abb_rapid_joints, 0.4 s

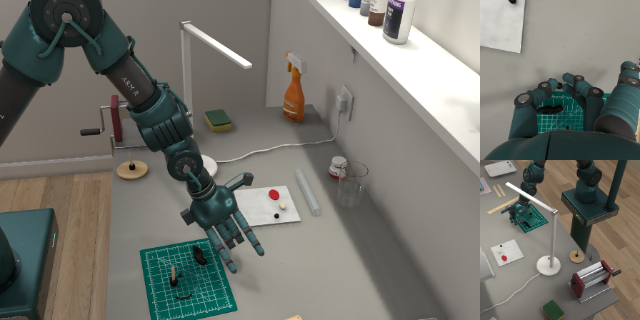R joints -4 32 126 3 -2 81, 566 24 59, 41 -2 -91, 19 -98 11, 7, tips 0 -13 144, 35 95 135, 12 12 146, -12 11 146, -35 95 135. Camera 417 -812 852, 16 81 -56, 98 -18 2
MoveAbsJ [-4.4,31.9,126.2,3.2,-2.2,81.4], vmax, fine, tool0;
g_MoveTo 6.7;
Set_thumb [0.0,-13.1,143.9];
Set_index [34.5,95.4,135.0];
Set_middle [11.5,12.0,146.3];
Set_ring [-11.5,11.5,146.2];
Set_little [-34.5,95.4,135.0];

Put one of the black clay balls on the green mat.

MoveAbsJ [3.8,30.8,134.9,0.8,-9.1,75.1], vmax, fine, tool0;
g_MoveTo 4.7;
Set_thumb [0.0,-12.3,143.5];
Set_index [34.5,95.3,135.1];
Set_middle [11.5,11.9,146.3];
Set_ring [-11.5,9.9,145.6];
Set_little [-34.5,95.3,135.1];
